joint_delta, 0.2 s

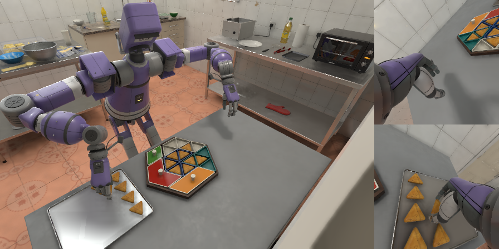R joints 87 88 -76 129 42 -70 82, 430 -369 929, 1 1 -100, 87 -49 0, 30, tips 15 16 124, 15 77 125, 6 44 67, -10 41 59. L joints 93 88 -66 126 78 -56 21, 438 299 1008, 0 0 -100, -94 35 0, 50, tips 15 -15 125, 24 -79 126, 7 -79 125, -10 -40 66. Torso joints 434. Base. Camera 949 -449 1602, -58 53 -62, 66 75 2

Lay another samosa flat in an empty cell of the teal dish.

R597452459517534441528485t500505499i500495499m500500500r500500500 L500499500499500500499499t500500500i500500500m500500500r500500500 B500500500
